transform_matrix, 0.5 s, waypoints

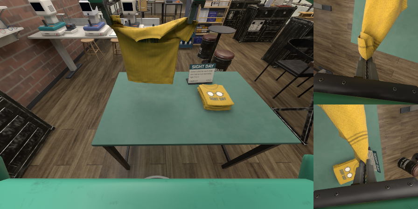R 739 -148 463, 36 0 -93, 93 0 36, 3. L 736 215 458, 37 1 -93, -93 -1 -37, 4. Base. Head 0 49. Camera 134 0 577, 66 0 -75, 0 -100 0
right matrix: 0.003 0.932 0.362 0.739 1.000 -0.003 -0.003 -0.148 -0.001 0.362 -0.932 0.463; gripper: 0.003
left matrix: 0.013 -0.930 0.367 0.736 -1.000 -0.011 0.008 0.215 -0.003 -0.367 -0.930 0.458; gripper: 0.004
base: 0.000 0.000 0.000
head: 0.001 0.848

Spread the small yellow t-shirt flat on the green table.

right matrix: 0.002 0.910 0.415 0.800 1.000 -0.003 0.002 -0.149 0.003 0.415 -0.910 0.395; gripper: 0.000
left matrix: 0.007 -0.906 0.424 0.797 -1.000 -0.005 0.005 0.216 -0.003 -0.424 -0.906 0.386; gripper: 0.000
